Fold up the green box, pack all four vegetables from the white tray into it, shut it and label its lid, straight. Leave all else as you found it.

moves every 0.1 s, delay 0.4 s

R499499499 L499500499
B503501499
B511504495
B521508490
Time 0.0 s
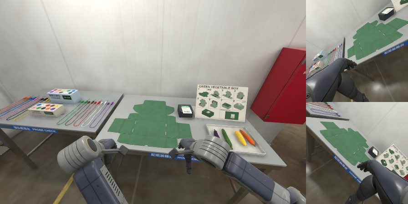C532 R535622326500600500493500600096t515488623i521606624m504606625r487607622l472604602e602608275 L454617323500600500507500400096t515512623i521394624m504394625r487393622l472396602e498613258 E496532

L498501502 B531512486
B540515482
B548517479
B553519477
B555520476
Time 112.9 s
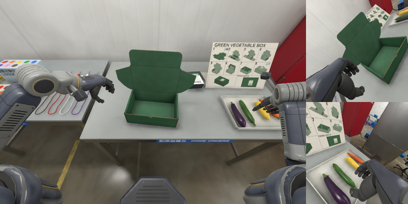C550 R637615336495598521597500523042t515518624i521576625m504575625r488576622l473578609e609605249 L448593338509598515447517417045t515483624i521423625m504424625r487423621l472421610e377581262 E500550

hold
R500499499500500500500
R499499498500500500500
hold
hold
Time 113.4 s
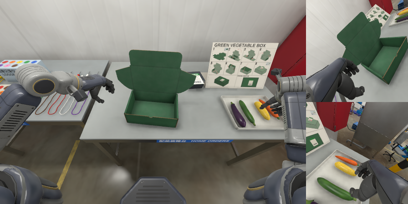C550 R650619338497598521600504497042t515518624i521576625m504575625r488576622l473578609e611601257 L448593338509598515447517417045t515483624i521423625m504424625r487423621l472421610e377581262 E500550

R499500500
L499500500
hold
hold
L500500499
hold
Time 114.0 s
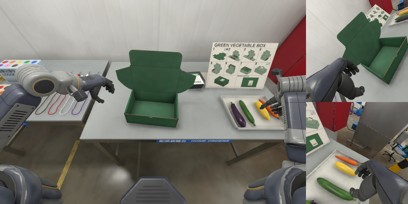C550 R650619338497598521600504497042t515518624i521576625m504575625r488576622l473578609e611601257 L448593338509598515447517417045t515483624i521423625m504424625r487423621l472421610e377581262 E500550

R496504504i500499500r500499500
R488514513500501499500
R483521518500502498500
R482522519500502498500e492504513
R485522515500502498500e493503510
R490523509e493506506
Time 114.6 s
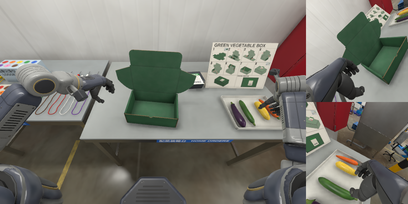C550 R648620340497598521600504497042t515518624i521575625m504575625r488576622l473578609e610601258 L448593339509598515447517417045t515483624i521423625m504424625r487423621l472421610e377581262 E500550

R495523504
R498521501
R499518500
R500513499
R500508499
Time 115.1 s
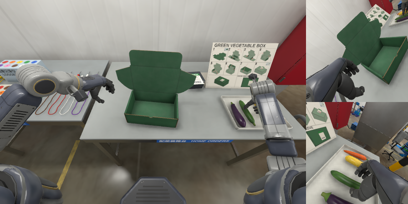C550 R641632348501598520600501494042t515518624i521575625m504575625r488575622l473578609e606604263 L448594338509598515447517417045t515483624i521423625m504424625r487423621l472421610e377581262 E500550

R500503499
hold
hold
Rt500505500i500495500m500496500r500495500l500496500
hold
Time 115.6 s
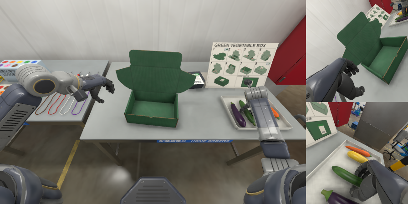C550 R641641349501598521600501494042t515518624i521575625m504575625r488575622l473578609e604608262 L448593338509598515447517417045t515483624i521423625m504424625r487423621l472421610e377581262 E500550

Ri500495500m500496500r500495500l500496500
Rt500504500i500495500m500496500r500495500l500496500
Rt500504500i500495500m500496500r500495500l500496500
Rt500504500i500495500m500496500r500495500l500496500
Rt500499500i500499500m500496500r500495500l500495500
Rm500496501r499500500l500495500
Rm500496501r500501500l500495500
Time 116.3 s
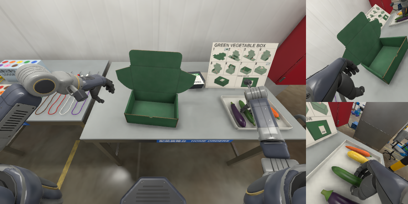C550 R641641349501598521600500494031t515523624i521569625m504570625r488569622l473573609e604608262 L448593338509598515447517417045t515483624i521423625m504424625r487423621l472421610e377581262 E500550

Rm500495500l500495500
Rt500507499i500497499m500499499r500499500
Rt501513498i500494499m500499499
Rt501517496i500492498m500498498r500498499
Rr500498499
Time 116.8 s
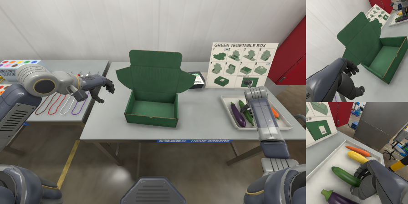C550 R641641349501598521600500494028t515523624i521566626m504565626r487566622l473565609e604608263 L448593338509598515447517417045t515483624i521423625m504424625r487423621l472421610e377581262 E500550

R500497499t500512497m500495498l500499500
R500491499t500509498
R500480499m500496499
R500469499t500510498r501500500e509487506
R500471499t500511498
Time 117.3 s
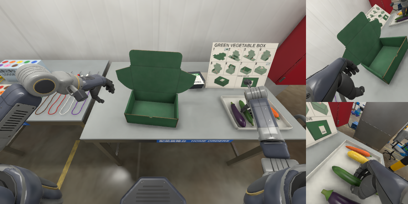C550 R641641349501598521600501494024t516526624i521565625m504565625r487564621l472562609e604608262 L448593338509598515447517417045t515483624i521423625m504424625r487423621l472421610e377581262 E500550

R500485499t500513497m500496499
Rt500514497i499492498
Rt500515496m500495498
hold
R497487499
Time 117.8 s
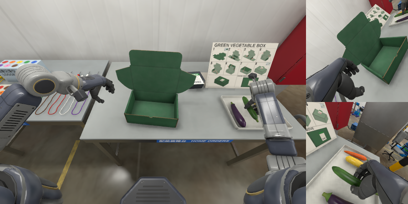C550 R641631348501598521600501494024t516525624i521564625m504564625r488564621l472561609e606604264 L448593338509598515447517417045t515483624i521423625m504424625r487423621l472421610e377581262 E500550

R494467499501498501500
R482462498501494501500
R465473495502489500500e502499497
R454484494502485500500e498507492
R450489494502484499500e495510493
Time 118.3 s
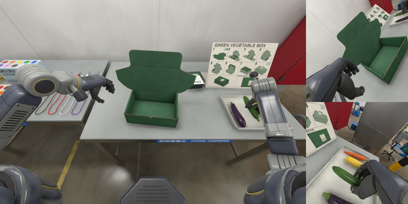C550 R641630348500598520600501494023t515526624i521565625m504564625r488564621l472561609e607603264 L448593338509598515447517417045t515483624i521423625m504424625r487423621l472421610e377581262 E500550

R449490495503484499500e495509495
R449491495503483499500e495508496
R450490495503483499500e494507499
R450490495503484499500e494505502
R449490495502483498500e495503505
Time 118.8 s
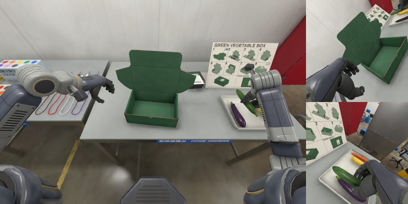C550 R622615347496597524599500515023t516526624i521565625m504564625r488564621l472561609e607604263 L448593338509598515447517417045t515483624i521423625m504424625r487423621l472421610e377581262 E500550

R450490495502483498500e496502507
R450490495503484499500e496501510
R450490495503484499500e495500512
R450491496502484499500e494498515
R450493498502484499500t499514496i500491497e493497519
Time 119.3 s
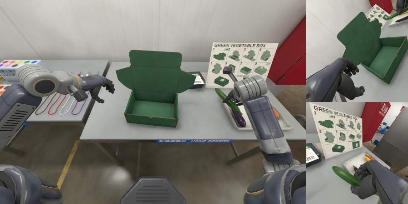C550 R594610345491596527589495545023t516526624i521565625m504564625r488564621l472561609e604607262 L448593339509598515447517417045t515483624i521423625m504424625r487423621l472421610e377581262 E500550

R450497501501484499500e491497522
R450501504500485498500e488496524
R450503507500486498500e486495525
R450505508500486498500e485495525
R450506508500486498500e483494525
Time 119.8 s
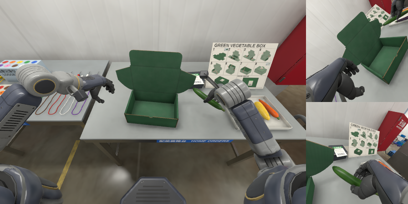C550 R566605344486595528571490570023t515526624i521565625m504564625r488564621l472561609e601607270 L448593339509598515447517417045t515483624i521423625m504424625r487423621l472421610e377581262 E500550

R450505508500486499500e481494525
R451506508499486499500e480493524
R451506509500485498500e478493523
R451506509500485498500e477493521
R451506508500486498500e476492520
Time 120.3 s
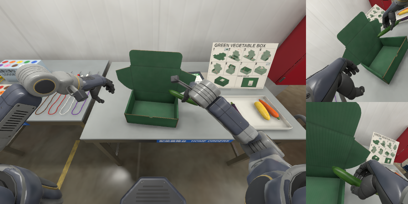C550 R538608348483596523548488587023t515526624i521564625m504564625r488564621l472561610e593604284 L448594338509598515447517417045t515483624i521423625m504424625r487423621l472421610e377581262 E500550

R457513509501488499500e479496514
R467524510503491499500e486504504
R481533511504494499500e493511495
R494538510505498500500e499516488
R501539508504500500500e503517485
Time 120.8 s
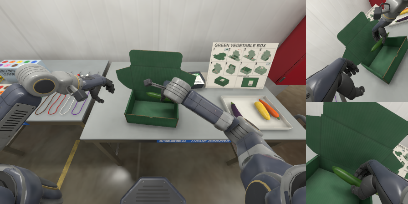C550 R510611353482597516523488597023t515526624i521564625m504564625r488564621l472561610e581599297 L448593338509598515447517417045t515483624i521423625m504424625r487423621l472421610e377581262 E500550

R503536506503500500500e502515485
R503530504503500500500e501512487
R502525501e501510490
R501516499
R501506499
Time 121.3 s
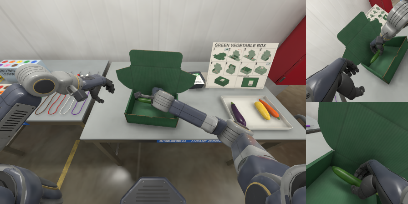C550 R500629360482596520513482597023t515526624i521564625m504564625r488564621l472561610e577605294 L448593338509598515447517417045t515483624i521423625m504424625r487423621l472421610e377581262 E500550

hold
R501499499
hold
hold
R501499499
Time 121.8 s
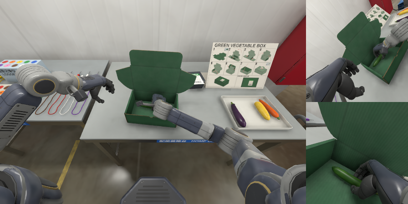C550 R500641361482596523512479597023t515526624i521564625m504564625r488564621l472561610e578609290 L448593338509598515447517417045t515483624i521423625m504424625r487423621l472421610e377581262 E500550

R502499499t501514496i500492498r499499500l500498499
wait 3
Rt500507499i500496499m500498499l500500501
Rt499500500i499500500m500500501l500501500
Rt500499500i500502500m500502500r500502500l500502500
Rt500498500i500503500m500503500r500503500l500502500
